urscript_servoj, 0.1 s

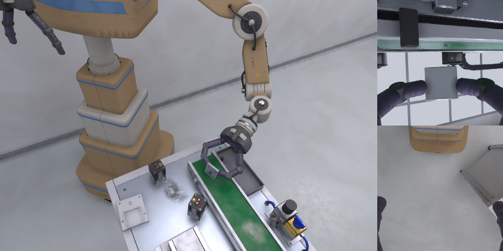R joints 124 -13 -94 92 -77 32 107, 283 24 1116, 0 0 -100, 0 100 0, 126, tips 0 -74 146, 0 74 147. L joints 3 70 -67 58 49 38 -2, 373 549 890, 86 -40 -33, 42 91 0, 30, tips 0 25 131, 0 -22 131. Torso joints 570. Camera 720 560 1461, -64 -16 -75, -28 96 4
servoj([2.1635, -0.2205, -1.6393, 1.5989, -1.3396, 0.5617, 1.8668]) # right
rq_move(0) # right
set_thumb([0.000, -0.074, 0.146]) # right
set_index([0.000, 0.074, 0.147]) # right
servoj([0.0490, 1.2283, -1.1712, 1.0055, 0.8619, 0.6708, -0.0416]) # left
rq_move(194) # left
set_thumb([0.000, 0.025, 0.131]) # left
set_index([0.000, -0.022, 0.131]) # left
set_torso([0.570])

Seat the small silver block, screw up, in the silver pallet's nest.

servoj([2.1636, -0.2212, -1.6402, 1.5979, -1.3397, 0.5618, 1.8661]) # right
servoj([0.0382, 1.1499, -1.1368, 0.9117, 0.8844, 0.7006, -0.0302]) # left
rq_move(224) # left
set_thumb([0.000, 0.016, 0.126]) # left
set_index([0.000, -0.008, 0.124]) # left
